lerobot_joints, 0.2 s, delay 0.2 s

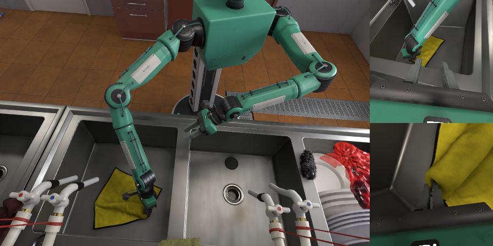R joints 68 59 -111 68 64 -26 107, 654 -589 30, 46 -14 -87, -86 -32 -40, 6. L joints 91 -5 -100 88 87 -25 165, 471 -345 362, -1 -82 -58, -94 21 -28, 40. Torso joints 539. Camera 875 -512 1089, -52 20 -83, 30 95 4
{"right_j1.pos": 67.9, "right_j2.pos": 58.9, "right_j3.pos": -110.5, "right_j4.pos": 67.8, "right_j5.pos": 64.0, "right_j6.pos": -25.7, "right_j7.pos": 107.4, "right_grip.pos": 6, "left_j1.pos": 91.1, "left_j2.pos": -5.4, "left_j3.pos": -100.2, "left_j4.pos": 87.5, "left_j5.pos": 87.1, "left_j6.pos": -24.9, "left_j7.pos": 164.7, "left_grip.pos": 36, "t1.pos": 539.2}

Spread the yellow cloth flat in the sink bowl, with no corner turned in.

{"right_j1.pos": 67.3, "right_j2.pos": 58.5, "right_j3.pos": -110.1, "right_j4.pos": 66.3, "right_j5.pos": 64.7, "right_j6.pos": -23.8, "right_j7.pos": 106.5, "right_grip.pos": 5, "left_j1.pos": 91.1, "left_j2.pos": -5.4, "left_j3.pos": -100.2, "left_j4.pos": 87.5, "left_j5.pos": 87.1, "left_j6.pos": -24.9, "left_j7.pos": 164.7, "left_grip.pos": 36, "t1.pos": 539.2}
